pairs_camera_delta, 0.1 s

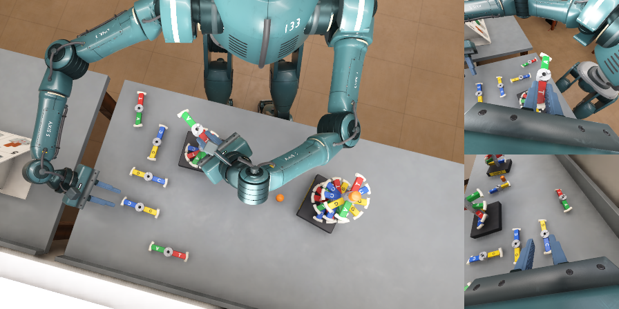R -344 123 989, 69 38 61, -34 92 -19, 30. L -64 -37 826, -51 -47 72, 77 -62 14, 15. Base. Camera 1110, 1 -20 -98

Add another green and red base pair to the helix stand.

R: position x=+0 y=+0 z=+0 | L: position x=+0 y=+1 z=+6 grip=-15
